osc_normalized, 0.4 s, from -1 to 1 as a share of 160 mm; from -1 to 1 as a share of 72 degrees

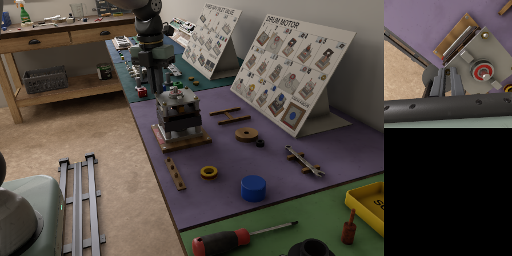R 438 269 138, 0 0 -100, 74 -67 0, 9. Camera 300 -566 442, 24 86 -46, 95 -30 -7

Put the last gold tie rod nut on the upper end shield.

[0.000, 0.000, 0.000, -0.001, 0.000, -0.005, 0.57]
